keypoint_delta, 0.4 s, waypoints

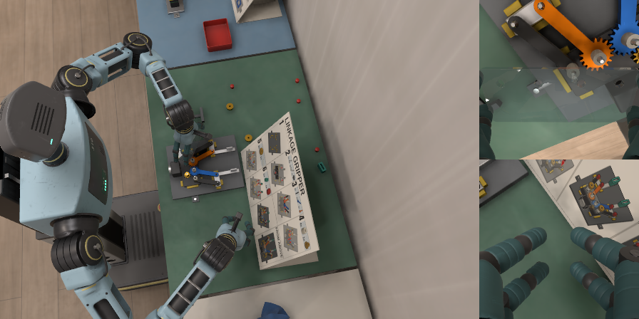R -21 1261 273, 24 82 52, 90 0 -43, 20, tips 19 -18 131, 19 18 131, -19 18 131, -19 -18 131. L -193 1295 572, -1 100 0, -35 0 -94, 112, tips 19 73 126, 19 -72 127, -19 -72 128, -19 73 127. Base. Camera 1371, -1 93 37, 100 2 0

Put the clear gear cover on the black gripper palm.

R500500499496500503504500499i500500500m500501500r500500500 L497506432571499493431500506t500493503i500511505m500514505r500486505 B500500500
